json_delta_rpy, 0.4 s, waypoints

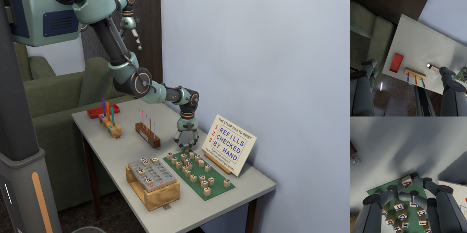R 474 -277 33, 0 0 -100, 76 -65 0, 5, tips 0 -19 146, 12 18 146, -12 -12 128. L 657 238 375, 0 0 -100, 0 -100 0, 126, tips 0 75 145, 12 -74 147, -12 -74 147. Base. Camera -433 -934 733, 70 56 -44, 62 -78 -1

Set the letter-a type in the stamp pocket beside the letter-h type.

{"right": {"position": {"x": -0.4, "y": -0.1, "z": -0.1}, "grip": 0.02, "thumb": {"thumb_x": 0.0, "thumb_y": 0.1, "thumb_z": 0.0}, "index": {"index_x": 0.0, "index_y": -7.0, "index_z": -2.0}, "middle": {"middle_x": 0.0, "middle_y": 0.4, "middle_z": 0.9}}, "left": {"position": {"x": -0.4, "y": -1.2, "z": 0.3}}, "base": {"forward": -0.4, "left": 0.4, "turn_left": 0.0}}
